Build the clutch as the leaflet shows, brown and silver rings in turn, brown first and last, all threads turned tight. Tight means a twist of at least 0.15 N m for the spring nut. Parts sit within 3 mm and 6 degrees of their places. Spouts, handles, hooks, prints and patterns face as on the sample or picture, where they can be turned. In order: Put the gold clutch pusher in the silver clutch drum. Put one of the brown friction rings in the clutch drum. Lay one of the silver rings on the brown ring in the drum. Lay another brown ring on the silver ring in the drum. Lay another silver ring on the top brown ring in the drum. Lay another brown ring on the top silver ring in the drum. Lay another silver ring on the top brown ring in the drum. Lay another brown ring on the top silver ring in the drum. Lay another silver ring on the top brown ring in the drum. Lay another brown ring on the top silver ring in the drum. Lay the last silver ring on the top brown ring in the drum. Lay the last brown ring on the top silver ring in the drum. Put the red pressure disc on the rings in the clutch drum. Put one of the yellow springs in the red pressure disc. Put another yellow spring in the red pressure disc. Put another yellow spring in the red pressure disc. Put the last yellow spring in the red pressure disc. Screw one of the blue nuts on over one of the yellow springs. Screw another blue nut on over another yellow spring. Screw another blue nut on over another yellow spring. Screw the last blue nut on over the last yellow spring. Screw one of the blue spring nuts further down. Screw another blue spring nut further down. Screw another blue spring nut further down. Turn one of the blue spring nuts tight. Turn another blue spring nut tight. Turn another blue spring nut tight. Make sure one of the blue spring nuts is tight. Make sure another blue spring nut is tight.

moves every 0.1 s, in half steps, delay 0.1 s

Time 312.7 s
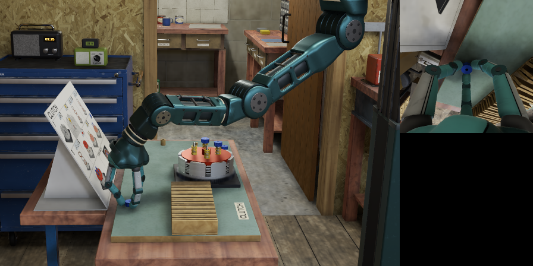C516 R461642590500600500600500503021t500483653i517510654m484510654e536584624

Rt500505497i492495495m508495495
Rt500509495i487492492m513492492
Rt500512494i485491492m515491492
hold
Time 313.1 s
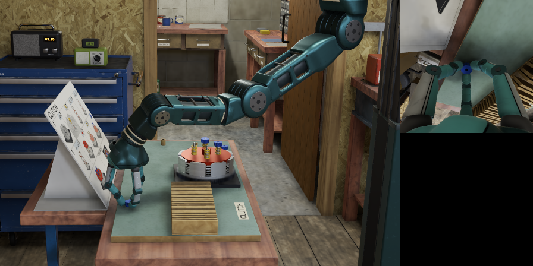C516 R461642590500600500600500503018t500483653i515509652m485509652e535584624

hold
R500494500i486492493e500494502
R500484500e500484502
R498470500e500470502
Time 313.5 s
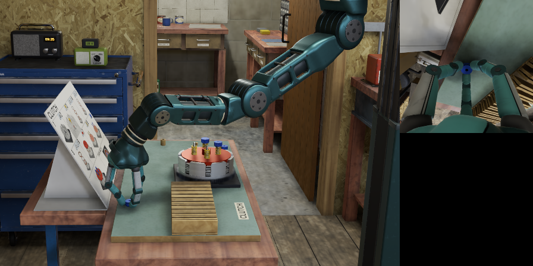C516 R461642590501600500600499503018t500484652i515509652m485509652e535583624

R500458500e500464502
R500448500e500462502
R500454500e502464502
R500460500e500464500
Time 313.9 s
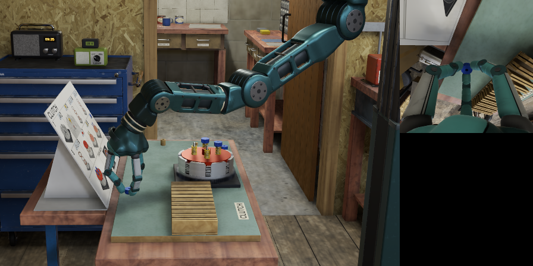C516 R461632590500600500600500503018t500484652i515509652m485509652e535577624

R500466500e502464502
R500466500e502464502
R500464500e502462502
R500462500e500462500
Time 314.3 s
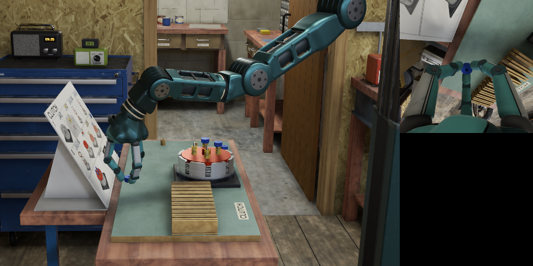C516 R461625590500600500600500503018t500484652i515509652m485509652e535569624

R500462500e500464500
R500466500e502466502
R500466500e502466502
R500466500e502464502
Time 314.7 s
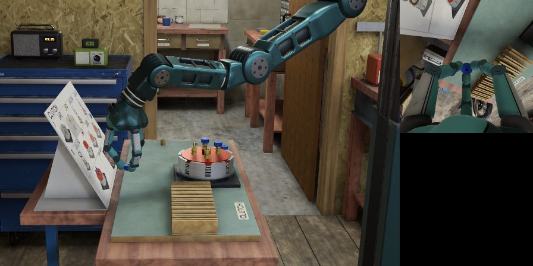C516 R461617590500600500600500503018t500484652i515509652m485509652e535562624

R500464500e502464502
R500464500e502464502
R500464500e502464502
R500464500e502464502
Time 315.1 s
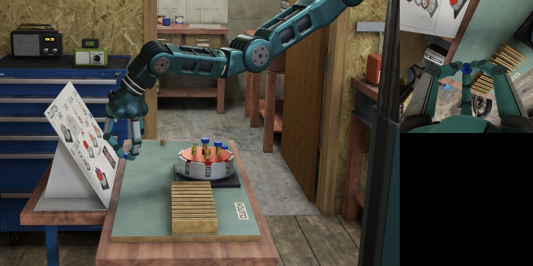C516 R461610590500600500600500503018t500484652i515509652m485509652e535554624

R500464500e502464502
R500464500e502464502
R500466500e502464502
R500466500e502464502
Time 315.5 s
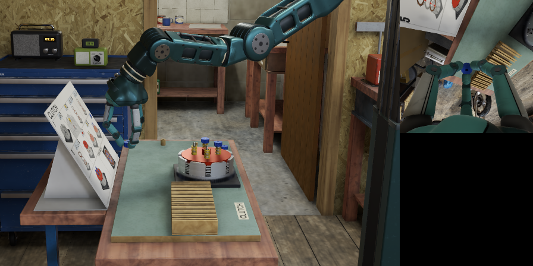C516 R461603590500600500600500503018t500484652i515509652m485509652e535547624

R500470500e502464502
R500478500e502466502
Re502478502
hold
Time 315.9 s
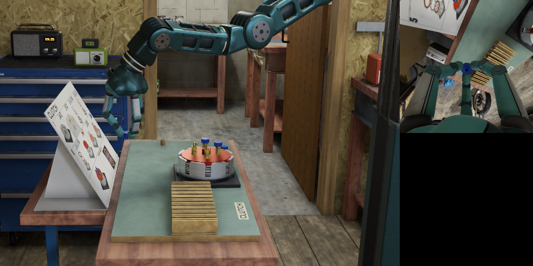C516 R461597590500600500600500503018t500484652i515509652m485509652e535539624

hold
hold
hold
B498500500
B489500500
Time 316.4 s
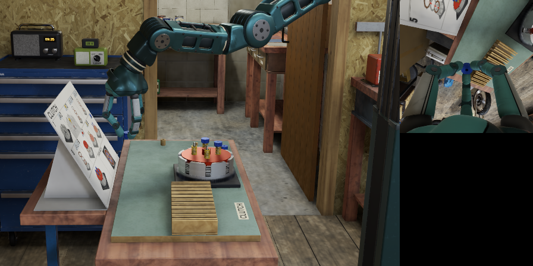C516 R461598590500600500600500503018t500484652i515509652m485509652e535538624

B474500500
B459500500
R512490501500500502500 B449500500
B448500500
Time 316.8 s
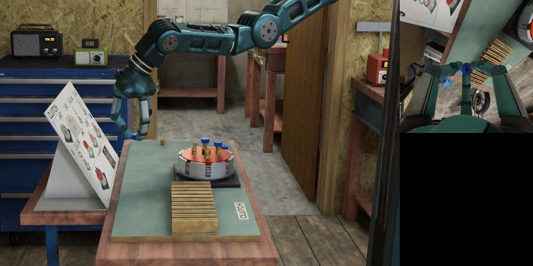C516 R468599590501600500600499503018t500484652i515509652m485509652e544538624

B454500500
B467500500
B484500500
hold
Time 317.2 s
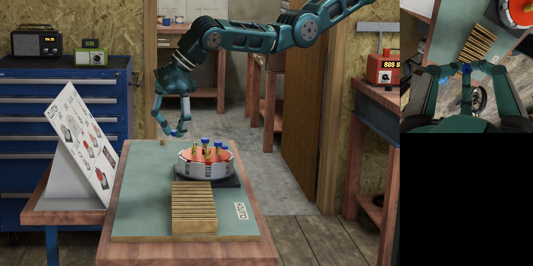C516 R491596590499600500600501503018t500484652i515509652m485509652e564539623

hold
hold
hold
R510494500
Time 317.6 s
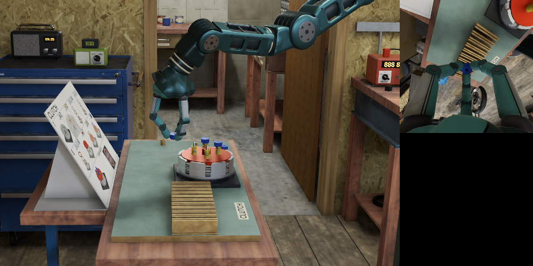C516 R488598590501600500600499503018t500484652i515509652m485509652e564539623

hold
hold
hold
R501506513500506498500
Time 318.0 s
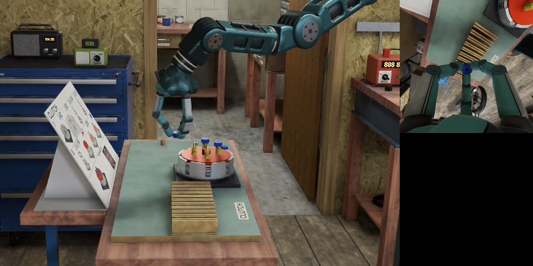C516 R490597590500600500600500503018t500484652i515509652m485509652e564539623

R512508529500516498500
R525514556500530498500
R534520581500542500500
R540528600502552498500
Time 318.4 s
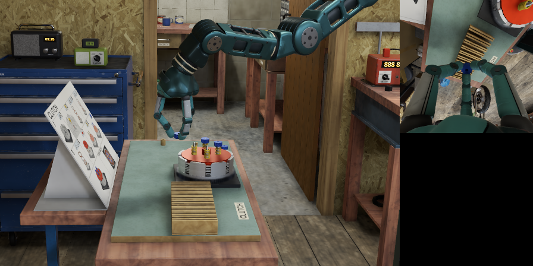C516 R492599596501600500600499492018t500484652i515509652m485509652e567544626

R542530611502558498500
R544532613502560500500
R546536610502558500500
R543538597502550500500
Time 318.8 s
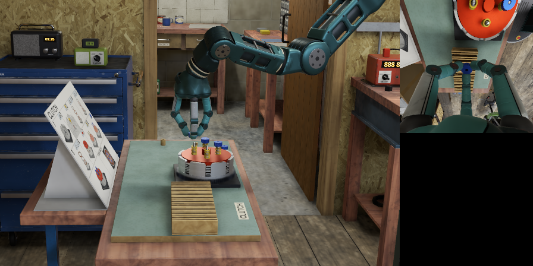C516 R501605617501600500589499454018t500484652i515509652m485509652e575559636

R535538579500542500500
R521534554500530500500
R512526531502518500500
R505514513
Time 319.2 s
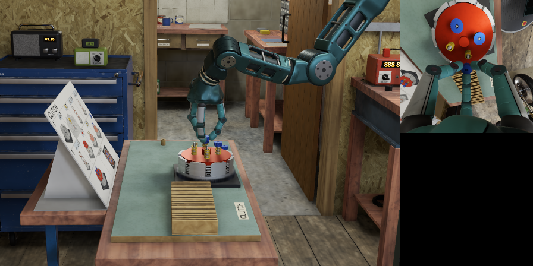C516 R508612634500600499571499429018t500484652i515509652m485509652e581566644

hold
hold
hold
hold
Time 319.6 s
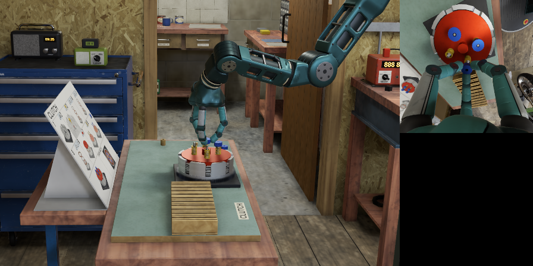C516 R509614636500600500568500427018t500484652i515509652m485509652e582567645

R500502500
R502506500
R504508501
R504510501
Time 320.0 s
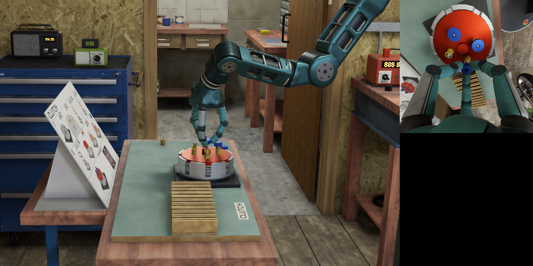C516 R509615636500600500569500427018t500484652i515509652m485509652e582567645

R502510500
R502510500
R500510500
R500510500
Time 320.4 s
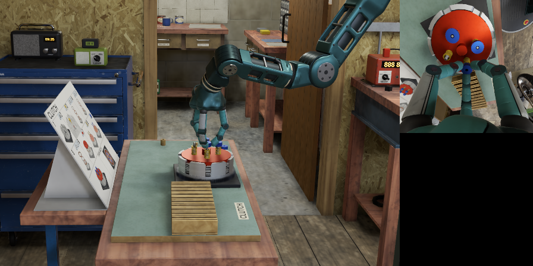C516 R509617636500600500569500427018t500484652i515509652m485509652e583567645

R500506500
hold
hold
R500500500498530500500
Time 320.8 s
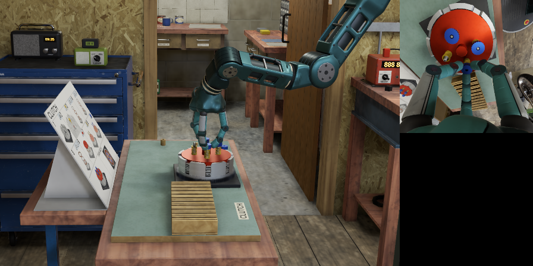C516 R509618636500600500569500427018t500484652i515509652m485509652e583567645

R500500500498558500500
R500498500500572500500
R500498500502568500500t500508496i490494495m510493495
R500498500502544500500t500503499i496498499m504498499
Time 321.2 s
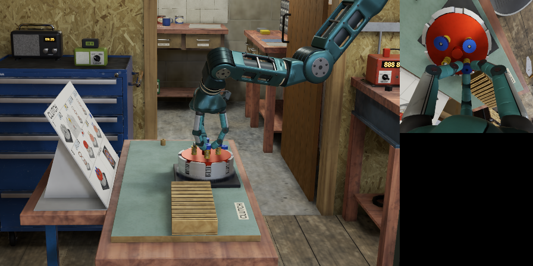C516 R509618636500600499536500407018t500484652i515509653m485509653e579564643

R500498500500516500500t500499500i501500500m499500500
R500500500t500499500m499501500
R501502496t500498499i501501499m498501499
R503502486t500498499i502501499m498501499
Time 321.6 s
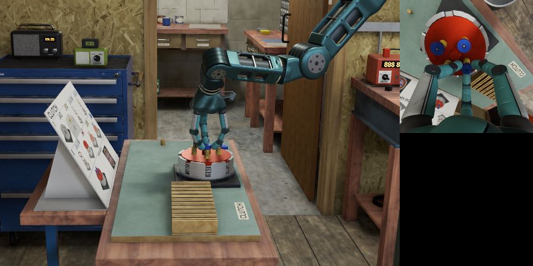C516 R509618636500600500523500403021t500482653i517510653m483510653e576561642

R509502477t500495500i504502500m496502500
R517502479i503502500m497502500
R523502488t500500499
R521502508
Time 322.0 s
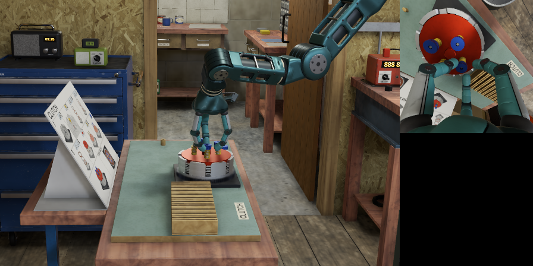C516 R511618633500600500523500403033t500472654i520511653m480511653e577561640

R511502527t500505498
R498502530t500504499
R486500526
R484502525500502498500m503498499
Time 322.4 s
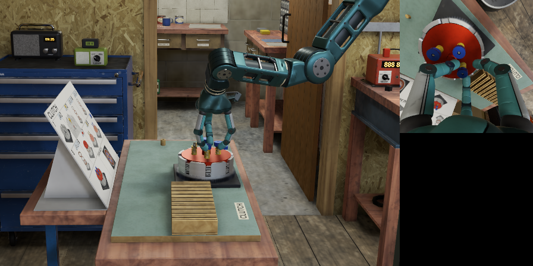C516 R513618637500600499524500403033t500477652i520512652m476514653e579564643

R484502525m505497498
R479500512t500499500m507496498
R473500494m507496498
R477498481
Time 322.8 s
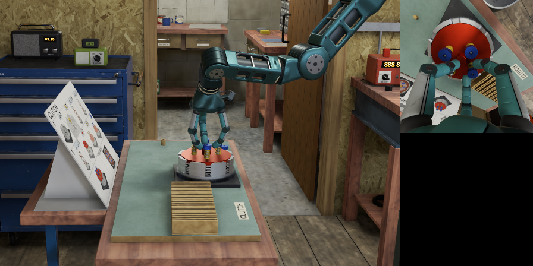C516 R509619640501600499523499403030t500477652i520512652m480512652e576562644

R485500474m500500501
R485500472i496498499
R485500474i494496498
R499500475i492495498m499501500
